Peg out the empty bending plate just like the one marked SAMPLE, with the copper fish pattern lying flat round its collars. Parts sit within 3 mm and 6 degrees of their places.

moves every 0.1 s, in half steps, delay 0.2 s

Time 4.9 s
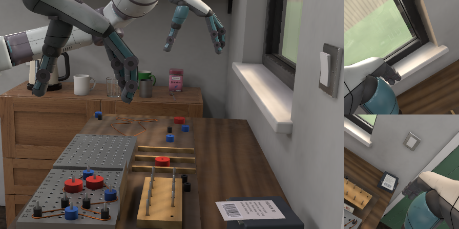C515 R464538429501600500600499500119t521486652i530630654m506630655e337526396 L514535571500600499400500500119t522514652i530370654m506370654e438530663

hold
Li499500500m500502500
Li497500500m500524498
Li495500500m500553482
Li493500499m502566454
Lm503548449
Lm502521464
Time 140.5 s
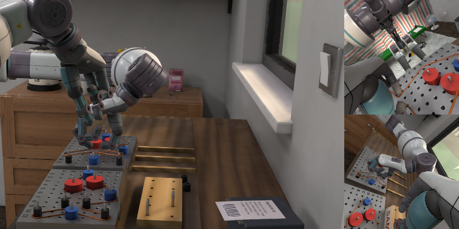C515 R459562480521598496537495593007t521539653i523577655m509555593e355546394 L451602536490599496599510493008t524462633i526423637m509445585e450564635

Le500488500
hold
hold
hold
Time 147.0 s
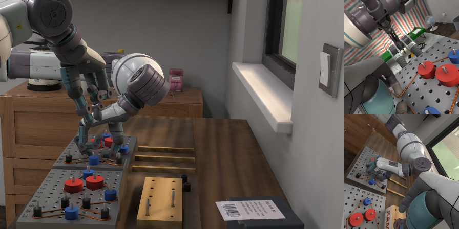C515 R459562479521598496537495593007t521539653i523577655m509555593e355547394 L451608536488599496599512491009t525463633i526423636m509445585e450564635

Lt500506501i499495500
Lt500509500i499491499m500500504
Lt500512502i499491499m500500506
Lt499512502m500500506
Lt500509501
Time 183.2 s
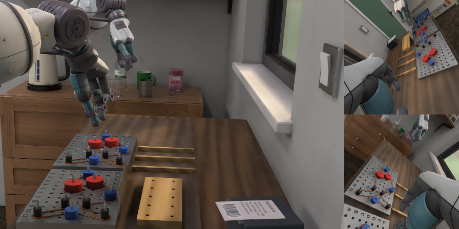C515 R457570504521598500523496597012t521535653i523581655m509554592e368540399 L462562629521598503464505593023t524472633i525412636m509446593e371544730

done
